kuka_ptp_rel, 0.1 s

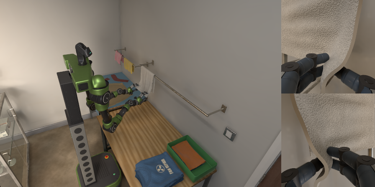R joints -34 6 96 -51 -35 47, 657 44 365, 87 15 47, -48 0 88, 0, tips 0 -5 142, 12 6 144, -12 6 144. L joints 11 -4 105 39 -29 -43, 659 251 359, 86 -16 48, 48 0 -88, 0, tips 0 4 140, 12 -7 144, -12 -7 144. Torso joints 699. Base. Camera -169 -1261 1349, 42 73 -54, 87 -48 3

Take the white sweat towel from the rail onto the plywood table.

R: PTP_REL {A1 -0.84, A2 -0.73, A3 3.13, A4 2.18, A5 -3.15, A6 -2.40}
L: PTP_REL {A1 0.28, A2 -1.02, A3 3.60, A4 -2.51, A5 -3.54, A6 2.86}
